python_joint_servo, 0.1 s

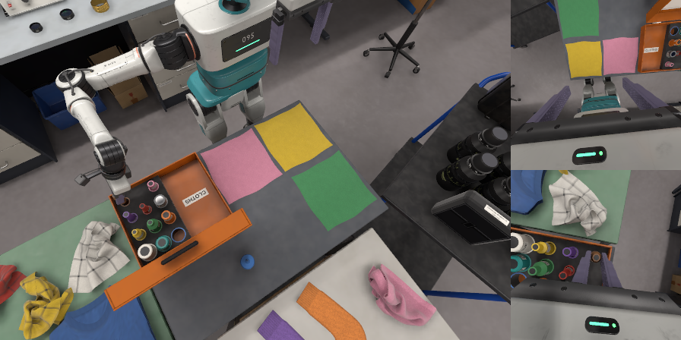R joints 111 105 -105 108 -114 97 91, 291 -638 951, 0 -34 -94, -100 1 0, 24. L joints 151 -5 -113 46 -27 115 -128, 373 -9 1338, 0 0 -100, 0 -100 0, 128. Torso joints 363. Base. Camera 758 -439 1849, -29 26 -92, 58 81 5
right.servo_j([1.929, 1.836, -1.827, 1.878, -1.983, 1.699, 1.589])
right.gripper.move(0.024)
left.servo_j([2.642, -0.091, -1.977, 0.795, -0.468, 2.007, -2.227])
left.gripper.move(0.128)
torso.move(0.363)
base.move(0.000, 0.000, 0.000)

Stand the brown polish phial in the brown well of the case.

right.servo_j([1.918, 1.838, -1.841, 1.880, -1.985, 1.673, 1.599])
right.gripper.move(0.020)
